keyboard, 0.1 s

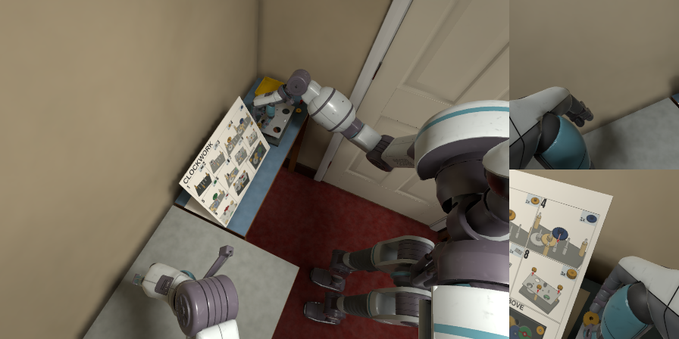R 41 1001 779, -13 95 -30, -93 -2 36, 8, tips 21 39 153, 24 78 155, 9 56 79. L -176 748 85, 0 100 0, 96 0 -28, 119, tips 21 14 152, 30 -130 154, 6 -130 154. Base. Camera 1897, 2 88 48, 100 -2 0

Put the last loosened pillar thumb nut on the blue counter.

R> a1 r8 x8
